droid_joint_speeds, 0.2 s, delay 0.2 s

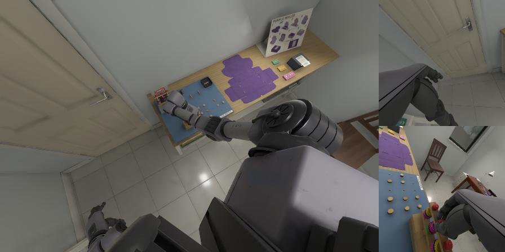R joints 18 6 56 -4 -110 164, 362 -379 983, 0 0 -100, -98 -20 0, 9, tips 17 35 124, 21 57 123, 5 61 125, -12 43 56, -28 39 51. L joints -14 6 128 4 -77 4, 390 290 1165, 0 0 -100, -100 0 0, 96, tips 15 12 123, 26 -105 124, 5 -106 125, -16 -106 122, -40 -102 103. Torso joints 776. Base. Camera 187 -45 1861, 16 -27 -95, -86 -51 0

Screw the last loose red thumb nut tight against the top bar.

[0.00, 0.00, 0.01, 0.01, -0.02, 0.03, 1.00, -0.004, -0.011, 0.004, 0.000, 0.000, 0.000, 0.000, 0.009, 0.007, -0.001, -0.001, 0.007, -0.001, -0.001, 0.007, 0.00, 0.00, 0.00, 0.00, 0.00, 0.00, 0.00, 0.000, 0.000, 0.000, 0.000, 0.000, 0.000, 0.000, 0.000, 0.000, 0.000, 0.000, 0.000, 0.000, 0.000, 0.000, 0.000, 0.000, 0.000, 0.00]
